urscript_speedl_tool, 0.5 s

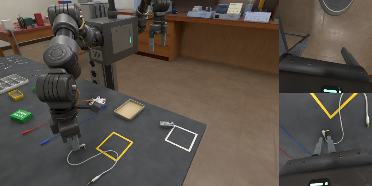R -207 415 346, 0 100 0, 46 0 -89, 14. L 99 266 895, 0 100 0, 59 0 81, 110. Camera 440, 0 54 84, 100 0 0

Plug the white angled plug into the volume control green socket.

speedl(in_tool([-0.001, -0.003, 0.015, 0.00, 0.01, 0.00]), a=5) # right
rq_move(223) # right
speedl(in_tool([0.000, 0.000, 0.000, 0.00, 0.00, 0.00]), a=5) # left
rq_move(0) # left
